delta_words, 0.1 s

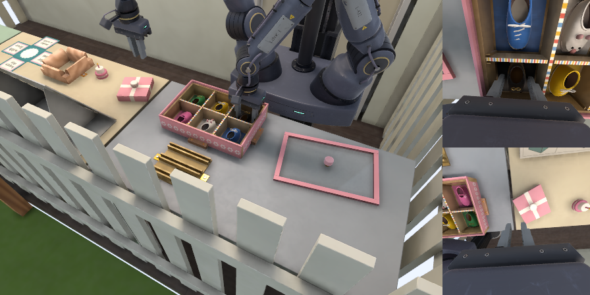R -296 551 871, 0 100 0, -88 0 47, 20. L 59 710 718, 0 100 0, -86 0 51, 50. Base. Camera 732, -3 77 63, 100 4 0

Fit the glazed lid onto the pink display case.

R right 0 L up 8 B500500500
